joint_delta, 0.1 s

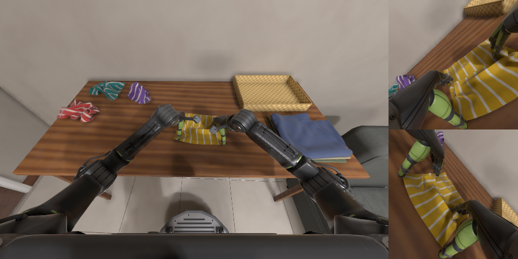R joints 36 32 -47 105 31 -73 30, 504 -117 799, -1 0 -100, 94 35 -1, 96, tips 15 -12 123, 21 105 124, 4 105 125, -13 106 121, -28 104 103. L joints 39 18 -48 95 17 -81 42, 536 66 799, -2 0 -100, -99 11 2, 96, tips 15 12 123, 21 -105 124, 4 -105 125, -13 -106 122, -28 -104 102. Torso joints 390. Base. Head 0 52. Camera 98 -1 1352, 62 0 -79, 0 -100 0

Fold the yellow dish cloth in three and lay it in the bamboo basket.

R506495502491500497502476t500516501i500486501m500486500r500486500l501491504 L507497501489505504494481t500486501i500514501m500514500r500513500l500508505 B500500500 E501500
